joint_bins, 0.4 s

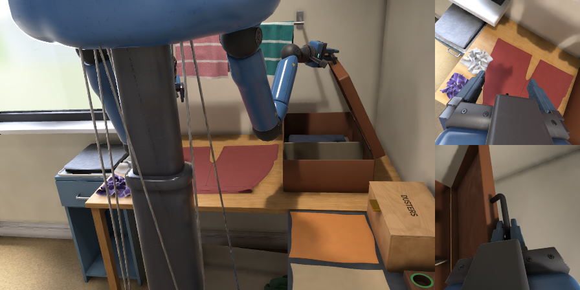R joints 20 22 115 -35 -62 -59, 608 -525 1240, 62 -77 -15, -1 -20 98, 16. L joints -23 10 136 -27 -114 25, 490 145 1106, 57 21 -80, 34 -94 0, 94. Torso joints 728. Base. Camera -977 -334 1516, 91 18 -38, 16 -98 -8

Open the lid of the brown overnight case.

133 130 127 133 129 124 40 128 128 128 128 128 128 255 128 128 128 128
